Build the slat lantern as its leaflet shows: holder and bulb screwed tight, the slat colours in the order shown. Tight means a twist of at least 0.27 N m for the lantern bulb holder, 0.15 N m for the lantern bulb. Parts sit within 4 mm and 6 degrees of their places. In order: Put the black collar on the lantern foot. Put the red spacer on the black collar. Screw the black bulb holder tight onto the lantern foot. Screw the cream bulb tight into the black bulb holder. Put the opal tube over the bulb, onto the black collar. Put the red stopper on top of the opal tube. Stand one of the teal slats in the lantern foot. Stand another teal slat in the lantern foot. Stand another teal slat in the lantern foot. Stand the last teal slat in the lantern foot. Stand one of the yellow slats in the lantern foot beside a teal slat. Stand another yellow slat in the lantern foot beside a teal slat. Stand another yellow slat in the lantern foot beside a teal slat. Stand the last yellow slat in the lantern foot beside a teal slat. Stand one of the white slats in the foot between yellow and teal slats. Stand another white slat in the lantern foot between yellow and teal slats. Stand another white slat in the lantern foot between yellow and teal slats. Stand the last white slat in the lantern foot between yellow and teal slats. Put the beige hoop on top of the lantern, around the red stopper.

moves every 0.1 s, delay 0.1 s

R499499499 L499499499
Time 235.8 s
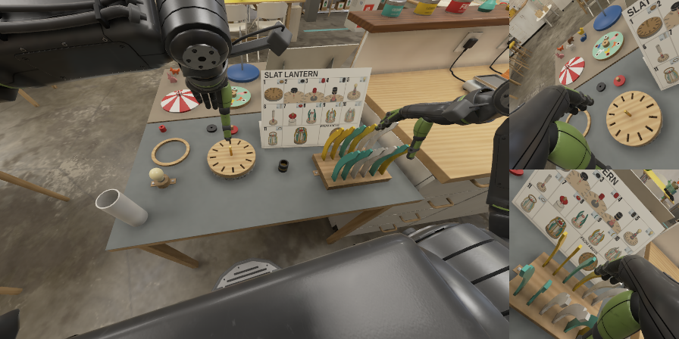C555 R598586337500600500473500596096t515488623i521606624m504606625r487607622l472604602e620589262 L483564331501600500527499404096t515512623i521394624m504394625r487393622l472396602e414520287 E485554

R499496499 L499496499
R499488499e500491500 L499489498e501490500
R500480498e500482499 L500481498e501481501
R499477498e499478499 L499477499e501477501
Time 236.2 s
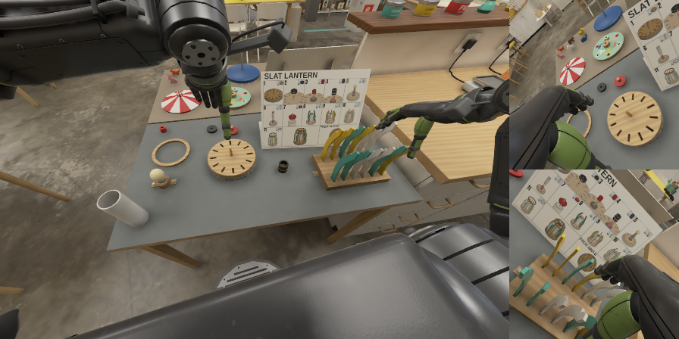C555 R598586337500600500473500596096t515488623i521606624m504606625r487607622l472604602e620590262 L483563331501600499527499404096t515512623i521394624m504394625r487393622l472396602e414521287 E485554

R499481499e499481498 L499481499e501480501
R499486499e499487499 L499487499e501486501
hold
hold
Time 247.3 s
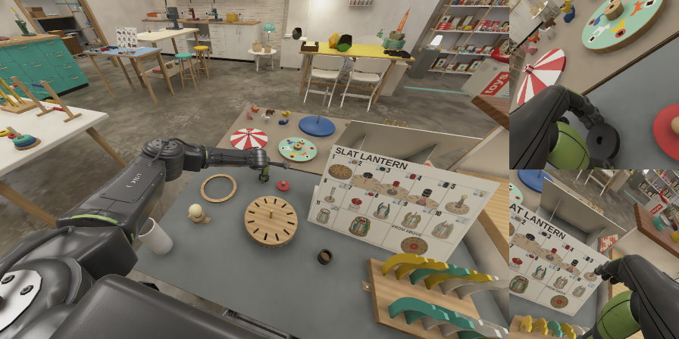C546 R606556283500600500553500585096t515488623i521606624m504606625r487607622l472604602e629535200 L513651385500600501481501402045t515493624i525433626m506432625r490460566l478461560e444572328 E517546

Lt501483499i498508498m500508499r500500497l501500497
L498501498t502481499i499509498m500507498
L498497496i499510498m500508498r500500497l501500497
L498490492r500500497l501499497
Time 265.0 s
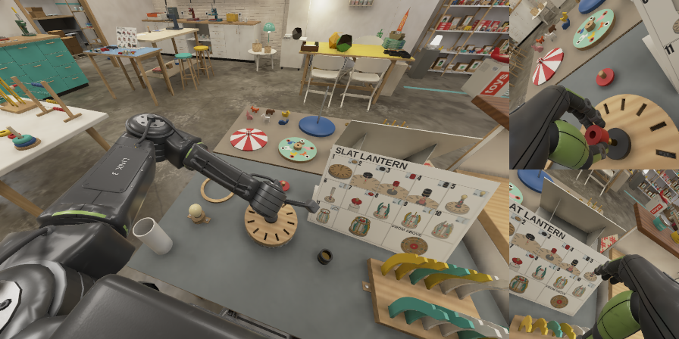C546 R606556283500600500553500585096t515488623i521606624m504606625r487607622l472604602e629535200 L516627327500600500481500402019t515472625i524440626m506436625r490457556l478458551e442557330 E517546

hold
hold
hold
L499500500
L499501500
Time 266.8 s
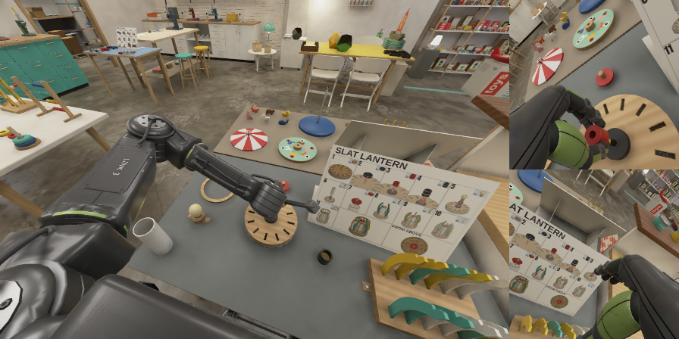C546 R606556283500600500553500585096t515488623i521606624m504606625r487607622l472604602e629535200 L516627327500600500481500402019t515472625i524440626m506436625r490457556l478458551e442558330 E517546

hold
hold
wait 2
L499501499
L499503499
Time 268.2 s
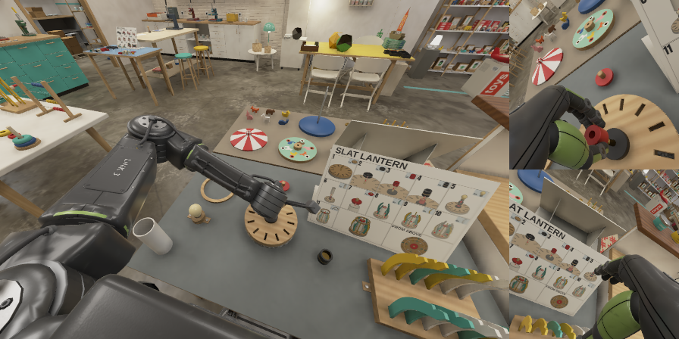C546 R606556283500600500553500585096t515488623i521606624m504606625r487607622l472604602e629535200 L517627326500600500481500402019t515472625i524440626m506436625r490457556l478458551e442558330 E517546

hold
L499498500
L499497500
hold
L499497499
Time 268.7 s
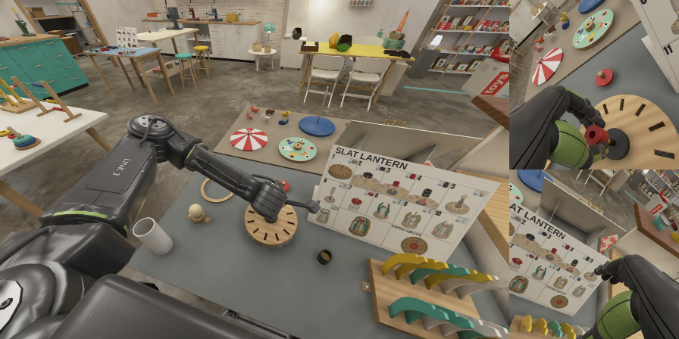C546 R606556283500600500553500585096t515488623i521606624m504606625r487607622l472604602e629535200 L517627327500600500481500402019t515472625i524440626m506436625r490457556l478458551e442558330 E517546

hold
hold
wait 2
L498501500
L498503500
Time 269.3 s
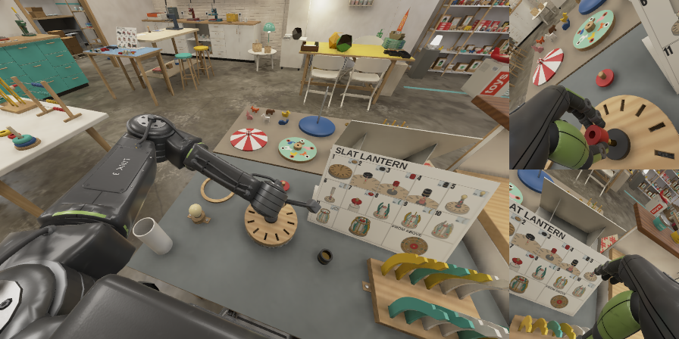C546 R606556283500600500553500585096t515488623i521606624m504606625r487607622l472604602e629535200 L517626326500600500481500402019t515472625i524440626m506436625r490457556l478458551e442558330 E517546

L498503500
L499502500
L499503500
L499499500
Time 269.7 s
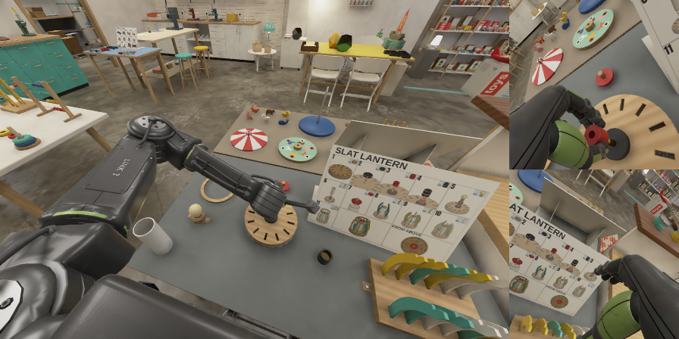C546 R606555283500600500553500585096t515488623i521606624m504606625r487607622l472604602e629535200 L517627327500600501481501402019t515472625i524440626m506436625r490457556l478458551e442558330 E517546

hold
hold
Lt501484495i498508497m501507498
hold
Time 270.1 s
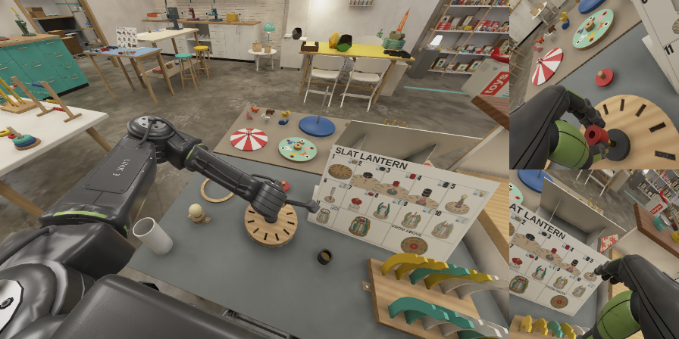C546 R606556283500600500553500585096t515488623i521606624m504606625r487607622l472604602e629535200 L517627327500600500481500402019t515472625i524441626m506436625r490457556l478458551e442558330 E517546

hold
hold
L499499499
L499498499
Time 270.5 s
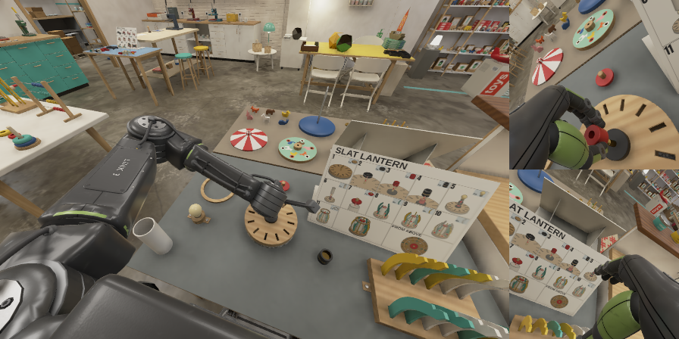C546 R606556283500600500553500585096t515488623i521606624m504606625r487607622l472604602e629535200 L517627327500600500481500402019t515472624i524441625m507435626r490457556l478458551e442558330 E517546

hold
L499497499
hold
hold
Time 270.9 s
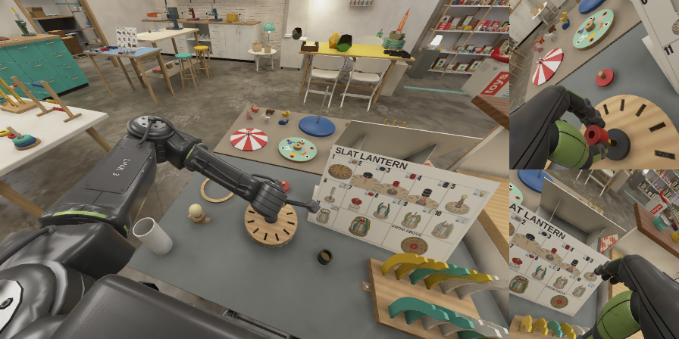C546 R606556283500600500553500585096t515488623i521606624m504606625r487607622l472604602e629535200 L517627327500600500481500402019t515472624i524441625m507435626r490457556l478458551e442558330 E517546

hold
L498500500
L498501500
L498502499
L498502499
L498502499
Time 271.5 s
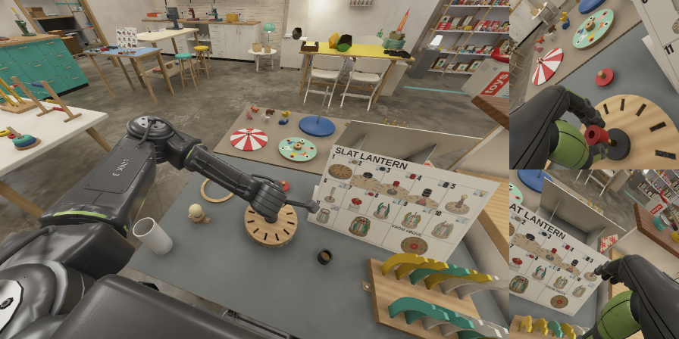C546 R606556283500600500553500585096t515488623i521606624m504606625r487607622l472604602e629535200 L516627327500600501481500402019t515471624i524441625m507435626r490457556l478458551e442558330 E517546

L498503499t503485496i498507498m499508497
L499499500
L498499499
hold
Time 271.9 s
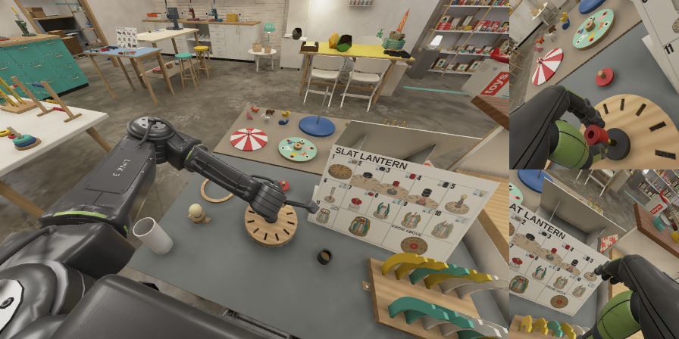C546 R606556283500600500553500585096t515488623i521606624m504606625r487607622l472604602e629535201 L516627327500600501481501402019t516471624i524440626m507435626r490457556l478458551e442559330 E517546

hold
hold
hold
L499498498
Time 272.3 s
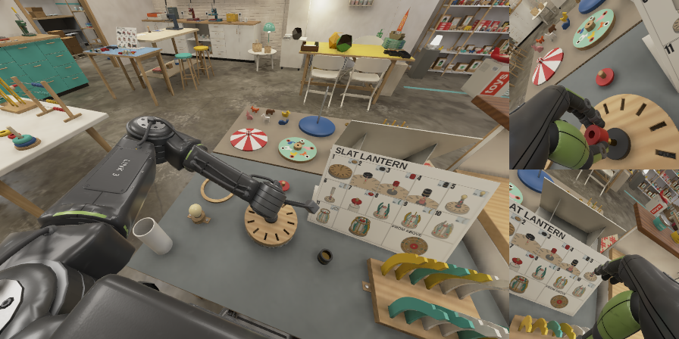C546 R606556283500600500553500585096t515488623i521606624m504606625r487607622l472604602e629535200 L516627327500600501481500402019t516471624i524440626m506436626r490457556l478458551e442559330 E517546

L499496497
L500496497
L501496497
hold
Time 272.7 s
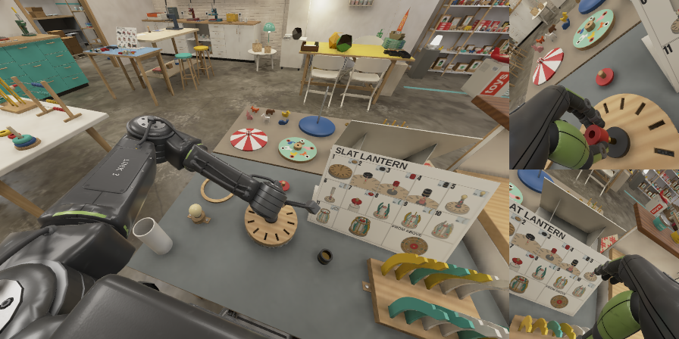C546 R606556283500600500553500585096t515488623i521606624m504606625r487607622l472604602e629535200 L516626326500600500481500402019t516471624i524440626m506436626r490457556l478458551e442558330 E517546

hold
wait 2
L499501500t500485496m500508497
L499502500
L499502500
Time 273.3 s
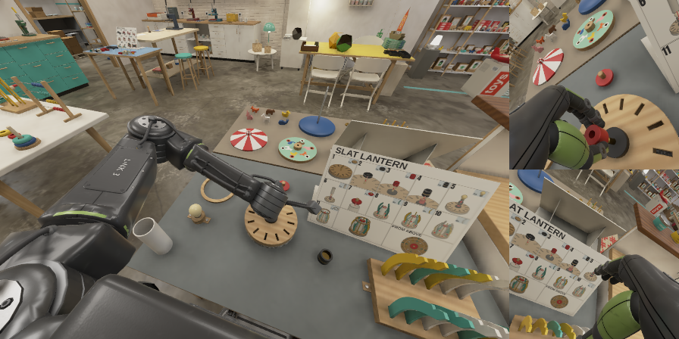C546 R606556283500600500553500585096t515488623i521606624m504606625r487607622l472604602e629535200 L517626326500600500481500402019t516471624i524440626m506436626r490457556l478458551e443558330 E517546

L499502500
L499502499
L499502499
L499502499
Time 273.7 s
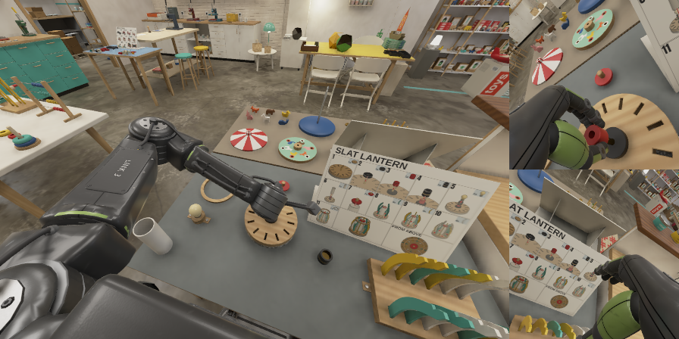C546 R606556283500600500553500585096t515488623i521606624m504606625r487607622l472604602e629535200 L517628326500600500481500402019t515472624i524440626m507435626r490457556l478458551e443559330 E517546

L499503499
L498503499
L498504500
L499504500
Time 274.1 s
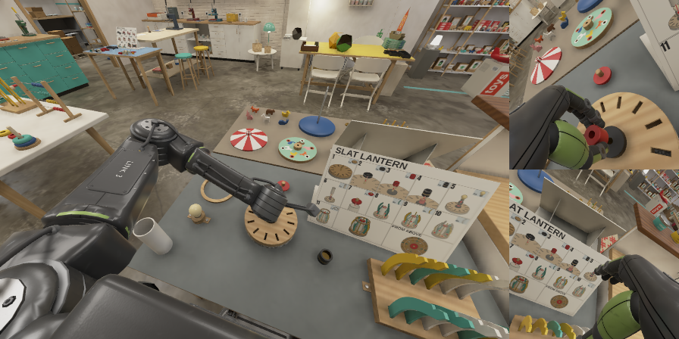C546 R606556283500600500553500585096t515488623i521606624m504606625r487607622l472604602e629535200 L517629326500600500481500402019t515472624i524440626m507435626r490457556l478458551e443560329 E517546

L499504499
L499504499
L499504500
L498505500
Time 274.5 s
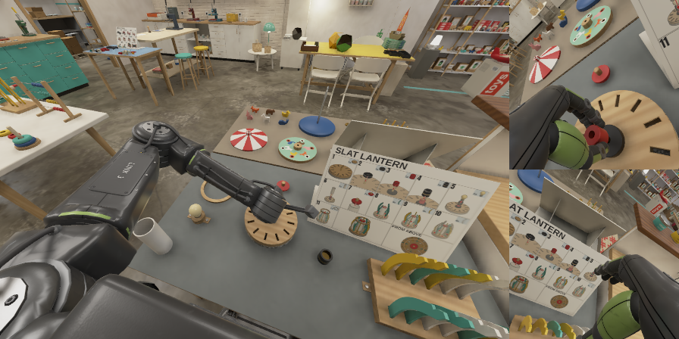C546 R606556283500600500553500585096t515488623i521606624m504606625r487607622l472604602e629535200 L517631326500600500481500402019t515472624i524440626m507436625r490457556l478458551e443562329 E517546

L498505500
L498504500
L498504499
L498505499
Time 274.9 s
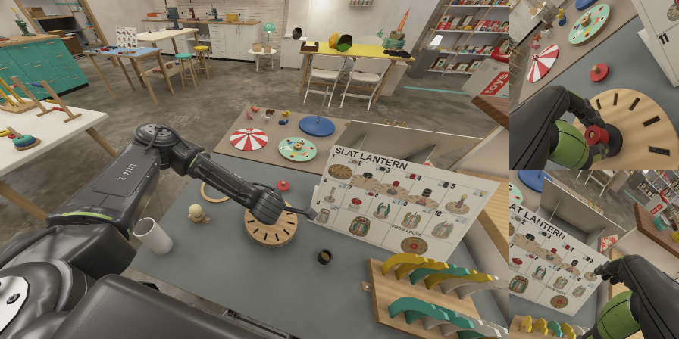C546 R606556283500600500553500585096t515488623i521606624m504606625r487607622l472604602e629535200 L517633326500600500481500402019t515472624i524440626m507436625r490457556l478458551e443563329 E517546

L499505500
L499504500
L498504499
L498505500e502500500
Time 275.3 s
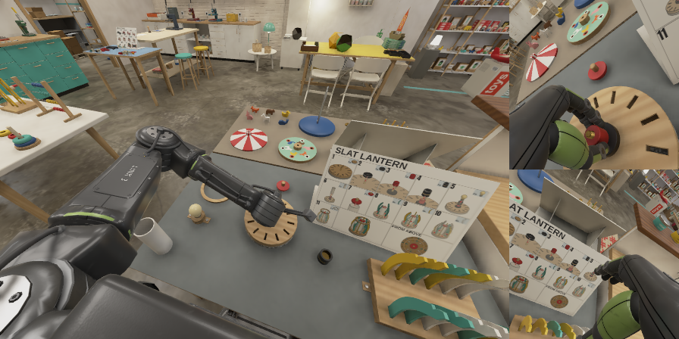C546 R606556283500600500553500585096t515488623i521606624m504606625r487607622l472604602e629535200 L517636326500600500481500402019t515472624i524440626m507436625r490457556l478458551e443565329 E517546

L498504500
L499498499
hold
hold
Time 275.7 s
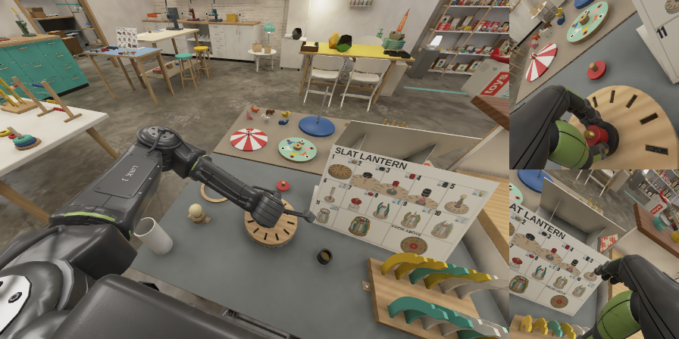C546 R606556283500600500553500585096t515488623i521606624m504606625r487607622l472604602e629535201 L517636326500600501481501402019t515472624i524441626m507436625r490457556l478458551e443564329 E517546

hold
L498499499
hold
Lt501490498i499504499m500505499
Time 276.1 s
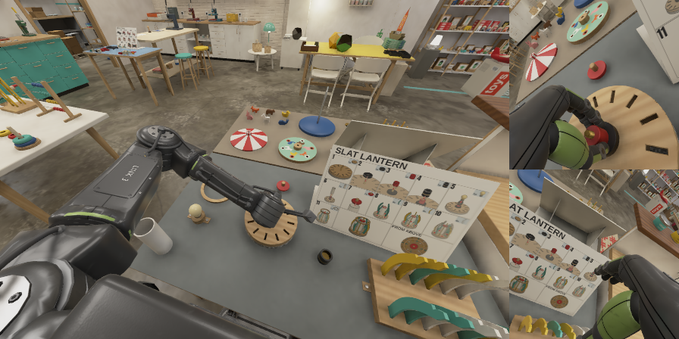C546 R606556283500600500553500585096t515488623i521606624m504606625r487607622l472604602e629535200 L517636326500600501481500402019t515472624i524440626m507436625r490457556l478458551e443564329 E517546

Lt500498500i500501500m500501500
Lt500502500i500498500m500498500
Lt500504500i500496500m500496500
Lt500507499i500489499m500492499r500501501l500501501
Lt500511499i500485499m500490499r500501502l500500503
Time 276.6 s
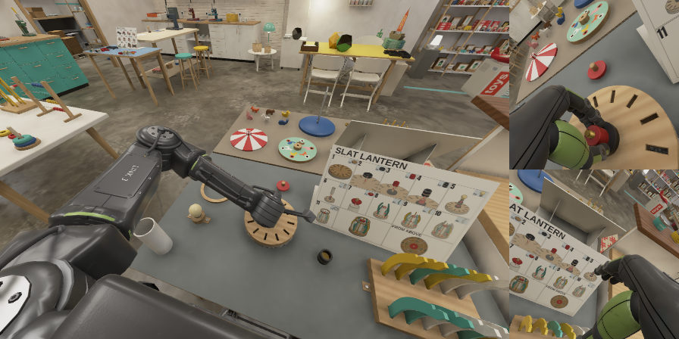C546 R606556283500600500553500585096t515488623i521606624m504606625r487607622l472604602e629535200 L517636326500600500481500402023t515474625i524438626m507433626r490457556l478458551e443564329 E517546

L499499500t500506500i500489500m500494500r500502506l501502505
Lt500502500r500501504l501501503
L499497500r501503504l501502504
L500492499i500501500r500502503
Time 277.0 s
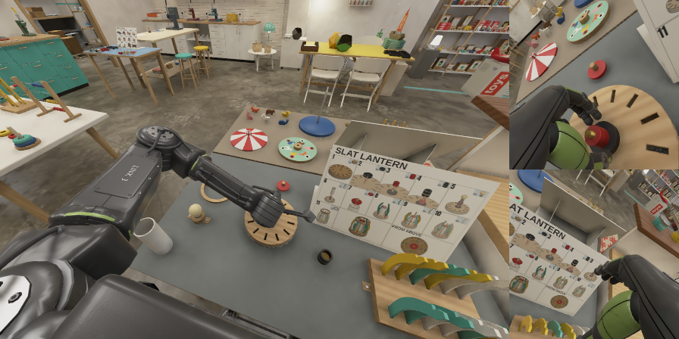C546 R606556283500600500553500585096t515488623i521606624m504606625r487607622l472604602e629535200 L517636326500600500481500402043t515482624i524424626m507425625r490459561l478460556e443564329 E517546

L503486498500502500500r500501503l501501503
L509481496500506500500l500500502
L519480491500511500500t500505501i500495500m500494500r500499501
L531485483500517500500r500499501
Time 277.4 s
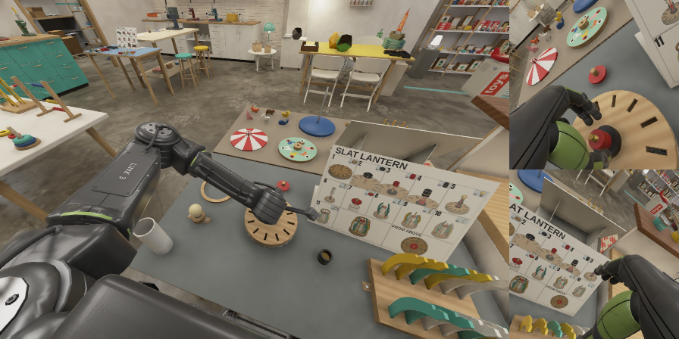C546 R606556283500600500553500585096t515488623i521606624m504606625r487607622l472604602e629535200 L519631325500600500477500403041t515481624i524425626m507425626r490461564l479461559e444562329 E517546

L539491477500520500500t500504500r500499501
L542498471500518500500r500499502e538501498
L542504467500516499500r500500501e542505495
L540508465500513499500t500501500e543509492
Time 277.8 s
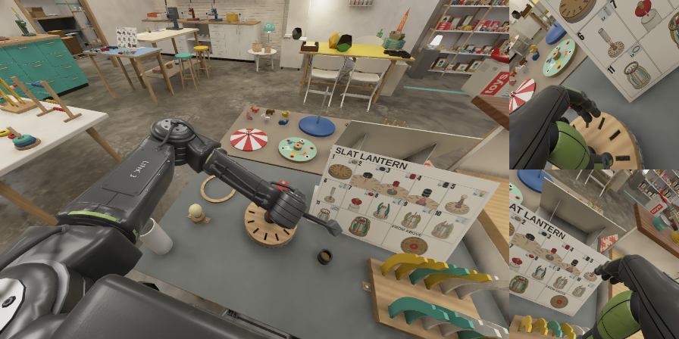C546 R606556283500600500553500585096t515488623i521606624m504606625r487607622l472604602e629535200 L534627316499600500453500412051t515486625i524420626m507419626r490460565l478461559e456560329 E517546

L538511465500511499500e543512489
L536515466500509500500
L531515471500507500500e531524486
L522511480500505499500e518526488
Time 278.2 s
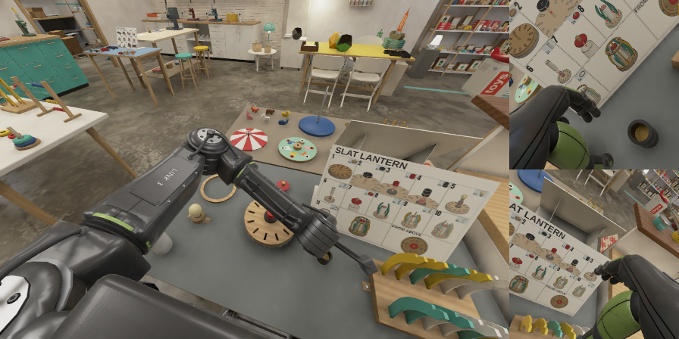C546 R606555283500600500553500585096t515488623i521606624m504606625r487607622l472604602e628535200 L552632301499600500438500422052t515487624i524420626m507419626r490460566l478461559e474565325 E517546

L512507489e509522491
L504503496e503511496
L500500499e501505498
hold
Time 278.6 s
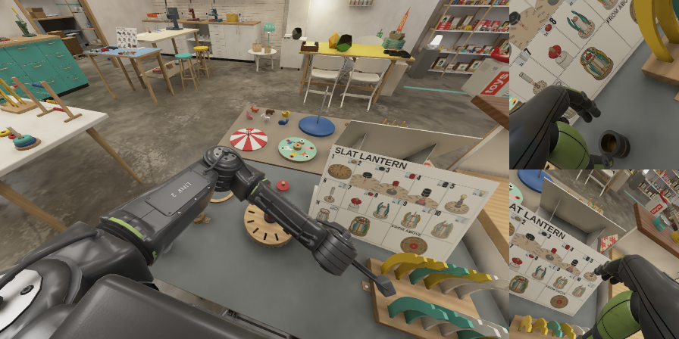C546 R606556283500600500553500585096t515488623i521606624m504606625r487607622l472604602e628535201 L558636295500600500435500424052t515487624i524420626m507419626r490460566l478461559e479573321 E517546

hold
L497503497
L496508495e498513497
L496515495500501500500e496523494
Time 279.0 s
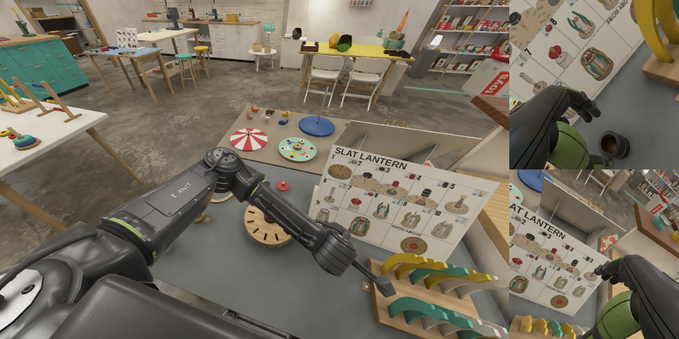C546 R606556283500600500553500585096t515488623i521606624m504606625r487607622l472604602e628535200 L558637295500600500435500424052t515487624i524420626m507419626r490460566l478461559e479574321 E517546

L497519496e495527492
L498517498500500500500e496522493
L498512499t500495500i500505500m500506500e497517494
L499505499e499510496
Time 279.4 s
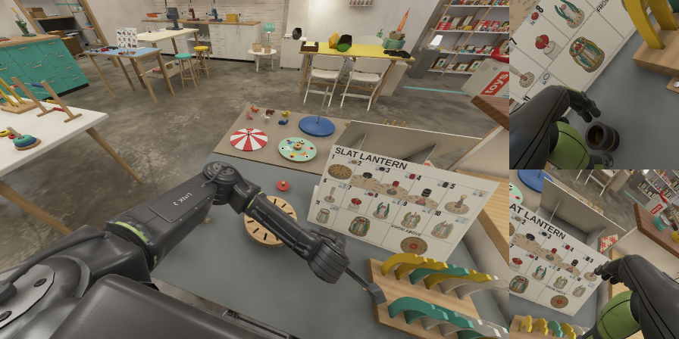C546 R606556283500600500553500585096t515488623i521606624m504606625r487607622l472604602e628535201 L557645293500600500434500425052t515487624i524420626m507419626r490460566l478461559e477586318 E517546

L499501499t500495500i500505500m500506500
Lt500496500i500506500m500506500
Lt500496500i500506500m500506500
Lt500496500i500506500m500506500
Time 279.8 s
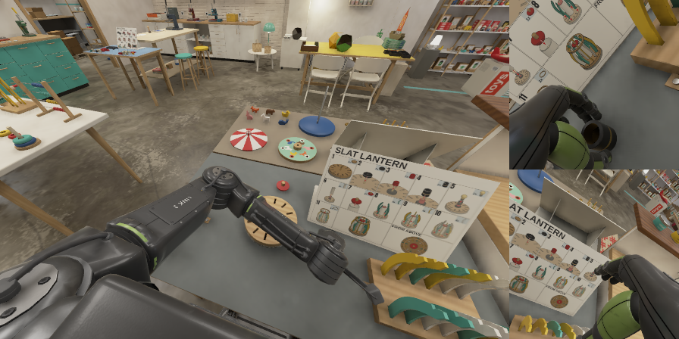C546 R606555283500600500553500585096t515488623i521606624m504606625r487607622l472604602e628535201 L557646293500600500434500425040t515482625i524426626m507426626r490460566l478461559e476587318 E517546

Lt500496500i500506500m500506500
Lt499500500i500506500m500501500
Lt500498499i500502499m500502499
Lt501487497i499505498m499506497r500500499l501500499
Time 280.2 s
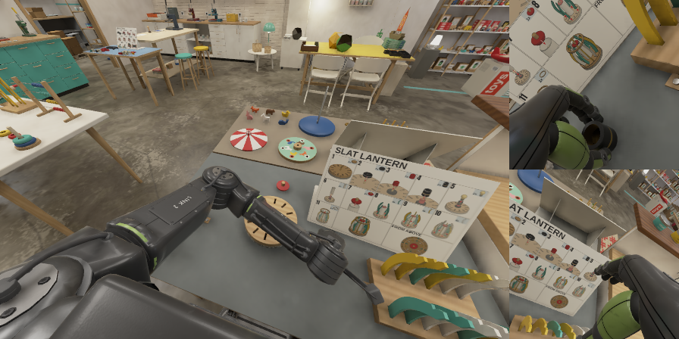C546 R606555283500600500553500585096t515488623i521606624m504606625r487607622l472604602e628535201 L557646293500600500434500424033t515480625i524433626m507431626r490460566l478461559e476587318 E517546

Lt502476494i498509497m499511496r500500497l501500497
Lt502478495
Lr500500497
L499498500i499510497r500500497l501500497
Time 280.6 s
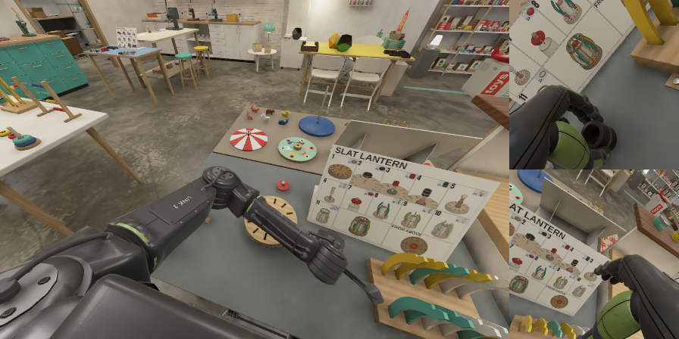C546 R606555283500600500553500585096t515488623i521606624m504606625r487607622l472604602e628535201 L557646293500600500434500425030t515478624i524433625m506432625r490460563l479461557e476587318 E517546

L497493501500498500500
L493486504500495500500t501480495r500500497
L484477510500488500500r500499497l500500498
L475469517500480500500
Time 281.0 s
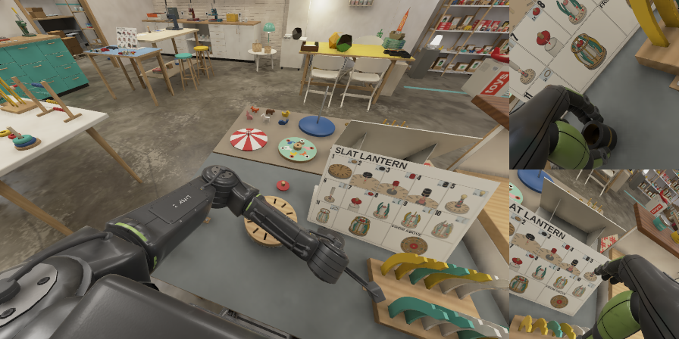C546 R606555283500600500553500585096t515488623i521606624m504606625r487607622l472604602e628535201 L556643294500600500437500422030t515478624i524434625m506432625r490460560l479461554e476586318 E517546

L468466523501474500500t501478494r500499498l500499498e488491508
L463467527501471500500t502476493i498511497m500512496r500499498e486491508
L461468528500469500500t502473492i498513496m500513495e485486510
L460471529500467500500t503472491m500514494r499499499l500499499e487474513
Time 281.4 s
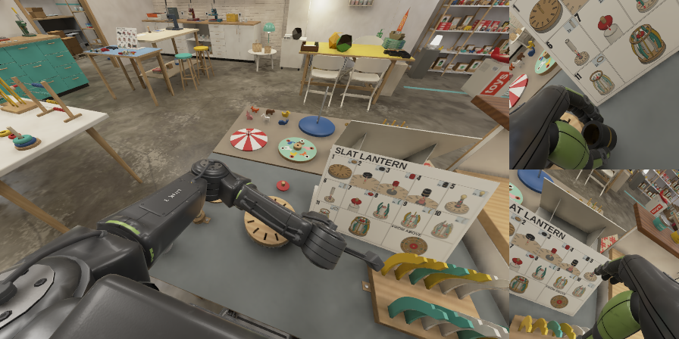C546 R606556283500600500553500585096t515488623i521606624m504606625r487607622l472604602e628535201 L544630304500600500468500405030t515477624i524434625m506432625r490459558l479460552e470583322 E517546

L460474531500465500500i498514496r499499499e487464514
L459478532500463500500e486457513
L461486530500461500500e488458510
L464495526500461501500e491469506
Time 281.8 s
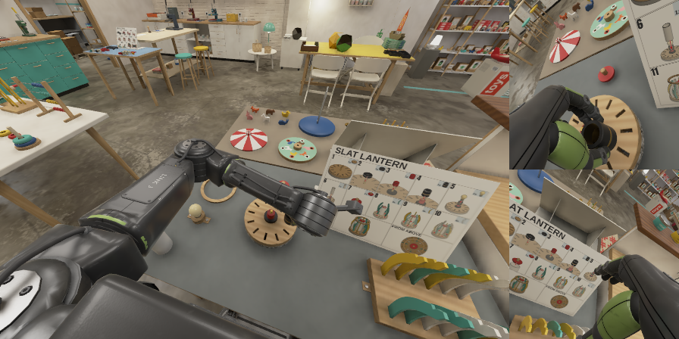C546 R606556283500600500553500585096t515488623i521606624m504606625r487607622l472604602e628535200 L527620317501600500519500402029t515477624i525434625m506432625r490458556l479459551e463569327 E517546

L474501519500468501500e495481503
L484504511500479500500e498492501
L493503505500489500500e501498500
L497501501
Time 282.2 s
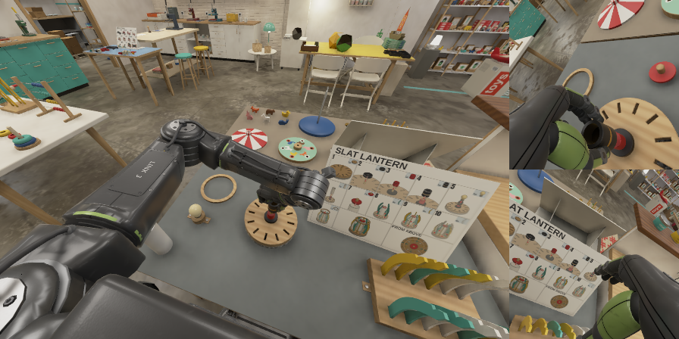C546 R606556283500600500553500585096t515488623i521606624m504606625r487607622l472604602e629535200 L516620326500600500560500420029t515477624i525434625m507432625r490458556l478459551e460560329 E517546

hold
hold
hold
L499501499
